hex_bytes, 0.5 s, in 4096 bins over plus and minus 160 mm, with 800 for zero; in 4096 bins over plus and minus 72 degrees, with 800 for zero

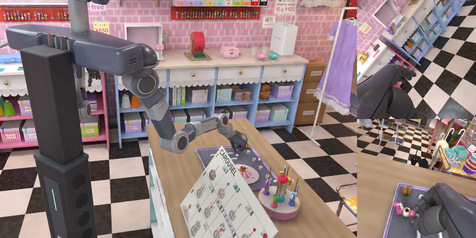R 320 828 1361, 1 94 34, 100 0 -4, 1, tips 15 36 124, 16 60 125, 6 44 72, -10 40 63, -21 39 57. L -436 570 1586, 0 100 -1, -16 -1 -99, 96, tips 15 12 123, 21 -106 124, 4 -106 125, -13 -107 122, -28 -104 102. Base. Camera 858, 1 44 90, 100 -3 0

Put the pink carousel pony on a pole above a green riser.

7446C359D7BB7FF8BDFF68008008008008008008028047CE8027FF7CB8098037E1800800800800800800000800800800800800800800800800800800800800800800800800800
